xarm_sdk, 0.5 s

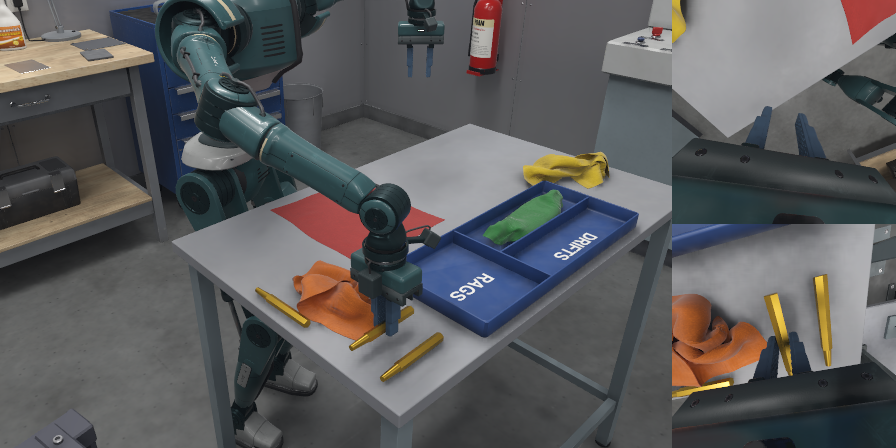R 539 -501 37, 3 0 -100, 91 -42 3, 16. L 372 251 233, 1 0 -100, -96 -30 -1, 34. Base. Camera 774 -1250 665, -34 80 -49, 92 38 -2
right.set_servo_cartesian([539.4, -500.8, 36.6, 178.3, -0.7, 65.2])
right.set_gripper_position(127)
left.set_servo_cartesian([372.2, 251.2, 232.7, -179.4, -0.3, -72.8])
left.set_gripper_position(263)
base.move(0.0, 0.0, 0.0)

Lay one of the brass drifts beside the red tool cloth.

right.set_servo_cartesian([519.9, -463.6, 103.8, 178.6, -0.3, 65.6])
right.set_gripper_position(3)
left.set_servo_cartesian([372.1, 251.3, 232.7, -179.4, -0.3, -72.8])
base.move(0.0, 0.1, 0.0)
